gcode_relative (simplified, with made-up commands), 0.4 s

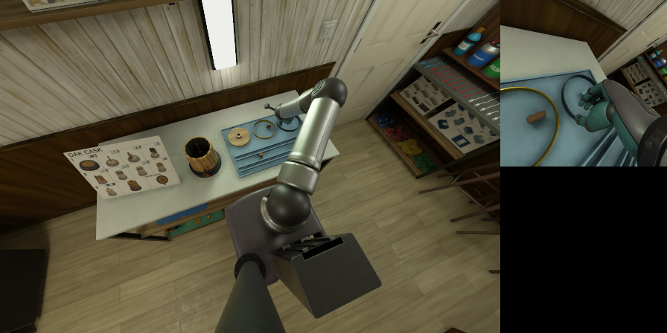R 604 -314 71, 1 0 -100, 62 -79 0, 17, tips 15 31 125, 21 63 126, 4 63 125, -12 63 122, -28 65 109. Base. Camera 1 130 919, 41 -15 -90, -35 -94 0

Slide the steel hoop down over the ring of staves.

G91 G1 X-0.1 Y0.1 Z-32.8 A-0.4 B0.2 C0.0 S17.1
